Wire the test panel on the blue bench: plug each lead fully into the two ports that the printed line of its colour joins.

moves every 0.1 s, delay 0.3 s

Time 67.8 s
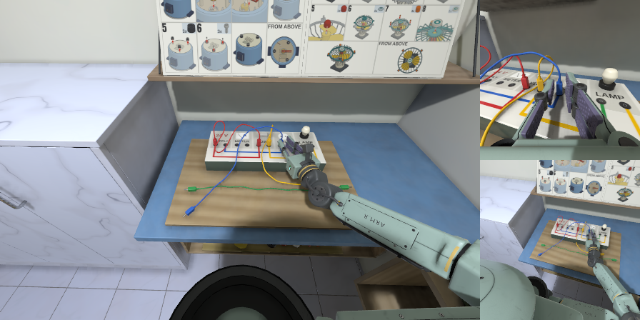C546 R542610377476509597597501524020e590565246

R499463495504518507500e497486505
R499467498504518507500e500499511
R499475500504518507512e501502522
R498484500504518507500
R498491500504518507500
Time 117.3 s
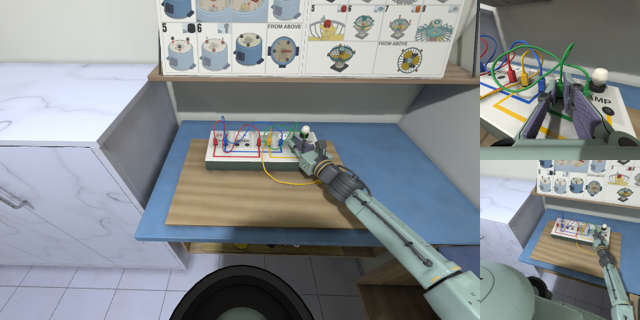C546 R550613383463511592592497538012e590589240

hold
hold
R500499501501500500510
R500499501501500500508
hold
hold
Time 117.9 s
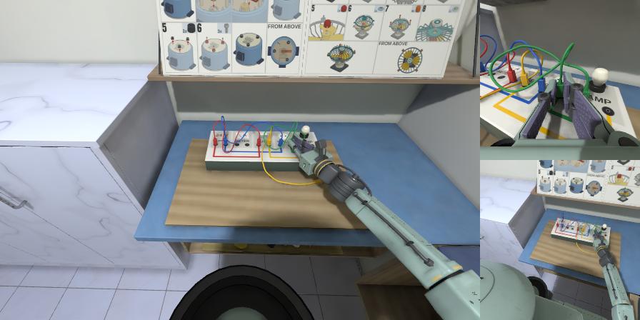C546 R550613383463512592592497538012e590588240

hold
hold
hold
hold
hold
hold
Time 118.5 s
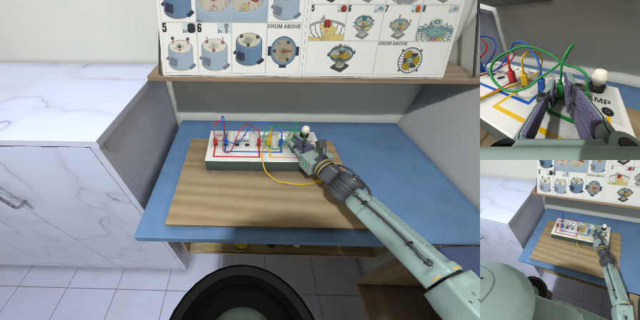C546 R550613384463511592592497538019e590589240

Re499505499
Re499507497
Re499507498
R500500500e499506499
Re499506499
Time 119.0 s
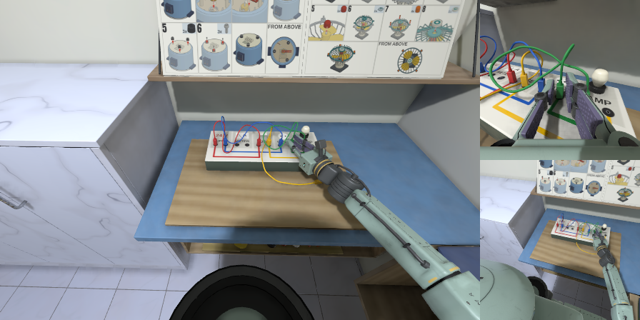C546 R550613384463511592592497538020e589590240

R501499497
R503499493
R505495487499498498500e500492486
R507491482499496496500e500484483
R508482480499493493500
